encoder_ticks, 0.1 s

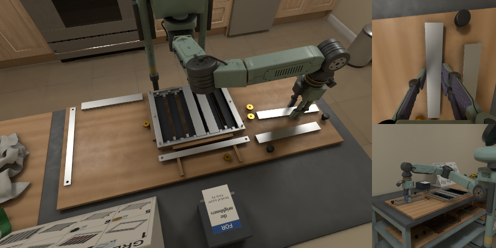R joints 7 106 -82 87 -74 99 -2, 651 342 923, 0 0 -100, 100 -9 0, 33. Torso joints 583. Base. Camera 1026 -164 1556, -54 12 -84, 24 97 -1
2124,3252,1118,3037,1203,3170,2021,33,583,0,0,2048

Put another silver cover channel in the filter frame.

2123,3257,1122,3032,1207,3176,2019,26,583,0,0,2048
